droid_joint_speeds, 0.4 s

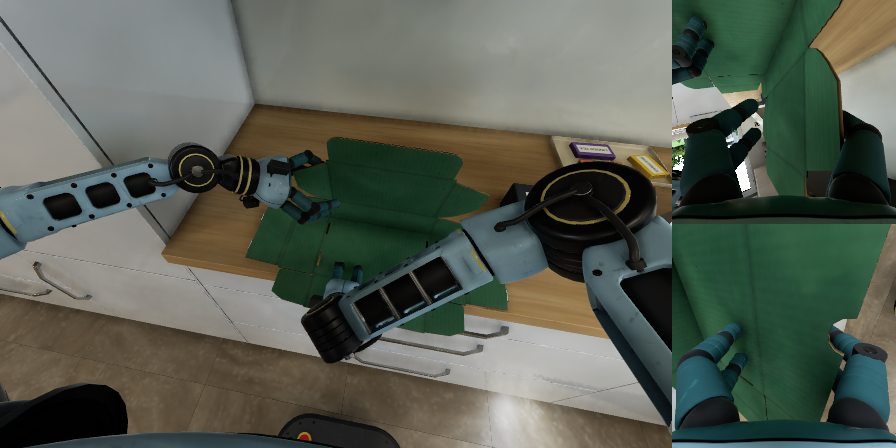R joints 87 -4 -126 107 -138 78 130, 389 40 -17, 60 -1 -80, -80 1 -60, 78, tips 19 -51 131, 19 43 131, -19 42 131, -19 -52 130. L joints 62 67 -76 116 -76 28 40, 499 102 160, 39 -78 -49, 92 31 25, 56, tips 19 38 131, 19 -35 131, -19 -35 131, -19 36 131. Torso joints 772. Base. Head 10 53. Camera 126 16 564, 59 10 -80, 17 -98 0

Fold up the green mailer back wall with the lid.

[0.00, 0.00, 0.00, -0.01, 0.00, 0.00, 0.00, 0.51, -0.002, 0.003, 0.001, 0.000, -0.006, 0.000, 0.000, -0.003, 0.003, 0.000, 0.004, 0.001, -0.02, 0.20, -0.22, 0.46, -0.93, 0.03, 0.59, 0.37, 0.000, 0.019, 0.000, 0.000, -0.014, 0.000, 0.000, -0.013, 0.000, 0.000, 0.015, 0.000, 0.000, 0.000, 0.000, 0.000, 0.00, 0.00]
